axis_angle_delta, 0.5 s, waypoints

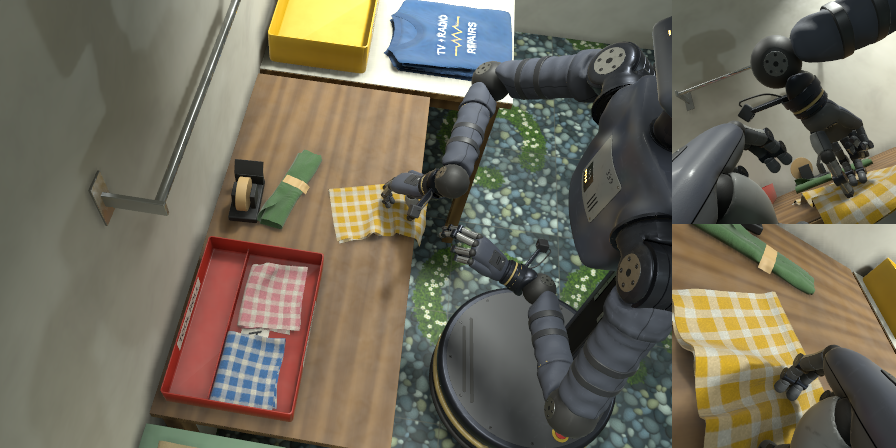R 452 -143 796, -1 0 -100, 80 -60 0, 47, tips 15 16 124, 24 78 125, 7 78 125, -10 40 66, -21 39 60. L 333 -44 831, 80 -41 -44, -47 3 -88, 56, tips 15 -11 124, 24 -83 125, 7 -83 125, -10 -40 66, -22 -39 59. Base. Camera 555 765 2099, 3 -54 -84, -99 -11 3

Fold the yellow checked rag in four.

right position: -0.3 0.3 -0.3; rotation: 0.11 0.10 -0.99 4.0; gripper: 4.6; thumb: 0.0 0.0 0.0; index: 0.0 -0.1 0.0; middle: 0.0 -0.1 0.1; ring: 0.0 0.0 0.0; little: 0.0 0.0 0.0
left position: 0.0 0.0 0.0; rotation: 0.04 1.00 -0.05 0.8; gripper: 5.7; thumb: 0.0 0.0 0.0; index: 0.0 0.0 0.0; middle: 0.0 0.0 0.0; ring: 0.0 0.0 0.0; little: 0.1 0.0 -0.1
base: 0.0 0.0 0.0
